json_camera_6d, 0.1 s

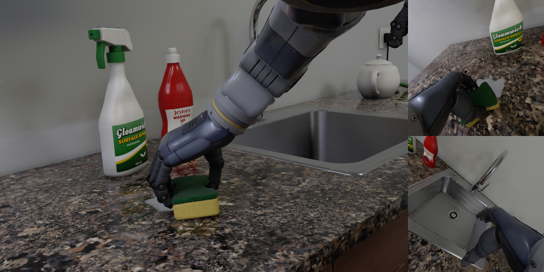R 462 -201 924, 6 97 23, -68 -13 72, 96, tips 15 -12 123, 21 106 124, 4 106 125, -13 107 122, -28 104 102. L -23 82 650, 1 89 46, 100 3 -8, 40, tips 17 -18 124, 21 -73 125, 4 -73 125, -12 -69 122, -27 -71 109. Camera 1160, -6 -97 -23
{"right": {"position": [0.462, -0.201, 0.924], "rotation": [-0.734, 0.196, -0.650, -0.677, -0.130, 0.725], "gripper": 0.096, "thumb": [0.015, -0.012, 0.123], "index": [0.021, 0.106, 0.124], "middle": [0.004, 0.106, 0.125], "ring": [-0.013, 0.107, 0.122], "little": [-0.028, 0.104, 0.102]}, "left": {"position": [-0.023, 0.082, 0.650], "rotation": [0.086, -0.459, 0.884, 0.996, 0.031, -0.081], "gripper": 0.040, "thumb": [0.017, -0.018, 0.124], "index": [0.021, -0.073, 0.125], "middle": [0.004, -0.073, 0.125], "ring": [-0.012, -0.069, 0.122], "little": [-0.027, -0.071, 0.109]}}

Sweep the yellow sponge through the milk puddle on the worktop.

{"right": {"position": [0.462, -0.200, 0.924], "rotation": [-0.734, 0.196, -0.650, -0.676, -0.130, 0.725], "gripper": 0.096, "thumb": [0.015, -0.012, 0.123], "index": [0.021, 0.106, 0.124], "middle": [0.004, 0.106, 0.125], "ring": [-0.013, 0.107, 0.122], "little": [-0.028, 0.104, 0.102]}, "left": {"position": [-0.046, 0.085, 0.650], "rotation": [0.080, -0.460, 0.884, 0.997, 0.031, -0.074], "gripper": 0.026, "thumb": [0.015, -0.025, 0.123], "index": [0.021, -0.070, 0.125], "middle": [0.004, -0.071, 0.124], "ring": [-0.013, -0.069, 0.121], "little": [-0.027, -0.070, 0.109]}}
